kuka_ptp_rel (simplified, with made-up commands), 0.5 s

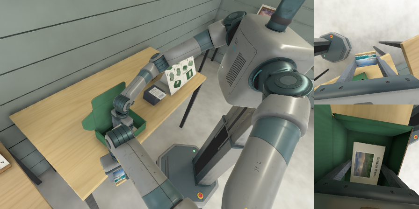R joints 51 6 -81 68 52 -79 10, 583 28 17, 0 0 -100, -79 61 0, 117. L joints 61 58 -76 110 72 -85 -3, 533 349 212, 0 1 -100, 82 58 0, 74. Torso joints 934. Base. Camera 483 604 910, -9 -68 -73, -99 -2 14

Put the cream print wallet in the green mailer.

R: PTP_REL {A1 4.20, A2 3.18, A3 0.88, A4 10.71, A5 3.37, A6 -7.08, A7 5.06}
L: PTP_REL {A1 0.04, A2 0.02, A3 0.02, A4 0.09, A5 0.03, A6 -0.07, A7 0.06}
L: GRIP(63.1)
